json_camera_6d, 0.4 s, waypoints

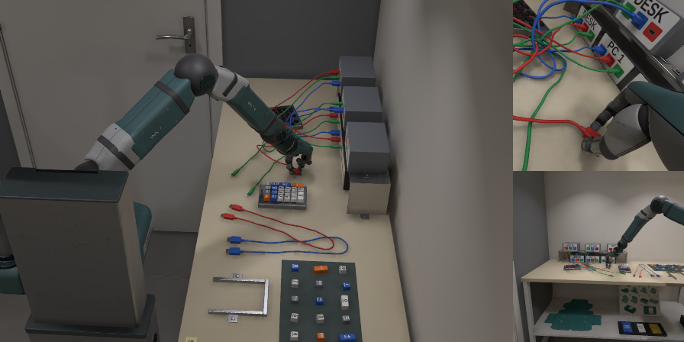R 123 -7 1956, -6 72 69, 86 -31 40, 6, tips 15 30 125, 16 59 126, 6 44 74. Base. Camera 1184, 0 -80 -60
{"arm": {"position": [0.123, -0.007, 1.956], "rotation": [-0.498, -0.625, 0.600, 0.865, -0.308, 0.397], "gripper": 0.006, "thumb": [0.015, 0.030, 0.125], "index": [0.016, 0.059, 0.126], "middle": [0.006, 0.044, 0.074]}, "base": [0.000, 0.000, 0.000]}

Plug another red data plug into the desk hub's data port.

{"arm": {"position": [0.123, -0.005, 1.957], "rotation": [-0.492, -0.628, 0.603, 0.868, -0.305, 0.391], "gripper": 0.000, "thumb": [0.015, 0.041, 0.123], "index": [0.017, 0.051, 0.124], "middle": [0.007, 0.044, 0.069]}, "base": [0.000, 0.000, 0.000]}
